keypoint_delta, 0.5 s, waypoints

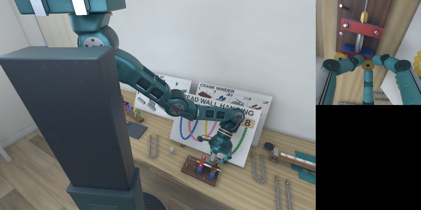R 264 656 490, 0 100 0, 72 0 69, 20, tips 0 -19 153, 15 9 153, -17 10 152. Base. Camera 738, -2 56 83, 100 3 0

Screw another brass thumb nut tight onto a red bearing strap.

R501500498527500481468500522t500495500i503502499m496503500 B500500500
